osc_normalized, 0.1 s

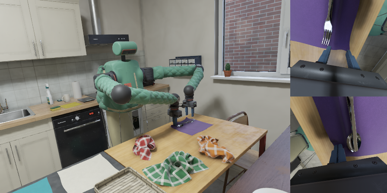R 557 103 145, -2 0 -100, 100 0 -2, 2. L 558 289 175, 0 0 -100, -100 -1 0, 48. Base. Camera 1498 -898 707, -77 60 -23, 63 78 -8

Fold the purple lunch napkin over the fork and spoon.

[0.003, 0.000, 0.016, -0.004, 0.014, 0.001, 1.00, 0.005, -0.004, 0.030, 0.000, 0.000, 0.000, 0.12, 0.000, 0.000, 0.000]
